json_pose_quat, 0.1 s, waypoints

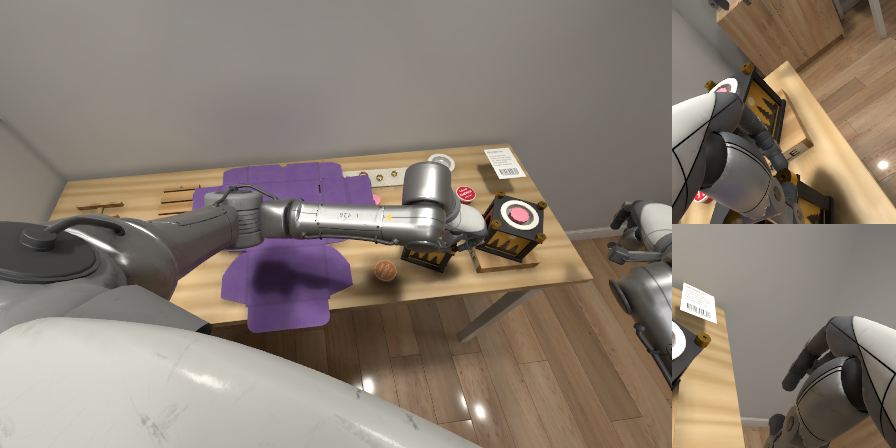R 625 -335 993, 31 -5 -95, 95 0 31, 14, tips 16 29 122, 18 72 124, 7 47 80, -11 43 71. L 532 -72 906, 0 1 -100, -52 85 1, 4, tips 17 -36 122, 18 -65 123, 7 -47 72, -11 -44 64. Base. Head 24 56. Camera 120 28 1510, 51 23 -83, 40 -92 0
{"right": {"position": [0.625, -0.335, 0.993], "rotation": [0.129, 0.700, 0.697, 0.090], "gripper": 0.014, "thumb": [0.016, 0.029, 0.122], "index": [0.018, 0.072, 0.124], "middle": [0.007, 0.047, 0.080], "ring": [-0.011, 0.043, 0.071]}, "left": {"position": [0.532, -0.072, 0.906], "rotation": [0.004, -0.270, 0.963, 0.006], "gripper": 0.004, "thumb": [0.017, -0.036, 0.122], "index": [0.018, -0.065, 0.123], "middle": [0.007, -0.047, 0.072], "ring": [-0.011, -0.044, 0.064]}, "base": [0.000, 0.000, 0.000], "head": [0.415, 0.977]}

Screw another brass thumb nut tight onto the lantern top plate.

{"right": {"gripper": 0.013, "thumb": [0.016, 0.030, 0.123]}, "left": {"rotation": [0.001, -0.149, 0.989, 0.005], "gripper": 0.000, "thumb": [0.018, -0.047, 0.118], "index": [0.020, -0.054, 0.119], "middle": [0.007, -0.047, 0.071], "ring": [-0.011, -0.044, 0.063]}, "head": [0.413, 0.977]}
